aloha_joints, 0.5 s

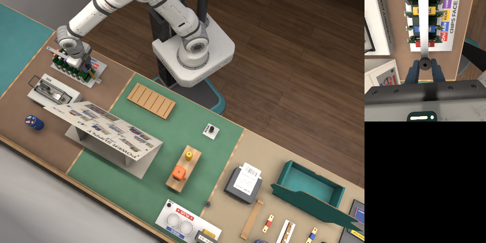R joints 111 22 104 1 54 39, -120 -469 947, 1 1 -100, -49 87 0, 25. Torso joints 431. Base. Camera 647 -480 2080, -25 18 -95, 58 82 0
[1.943, 0.383, 1.819, 0.014, 0.950, 0.673, 0.23, 0.431, 0.000, 0.000, 0.000]

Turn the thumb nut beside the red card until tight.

[1.953, 0.382, 1.820, 0.018, 0.933, 1.907, 0.17, 0.431, 0.000, 0.000, 0.000]
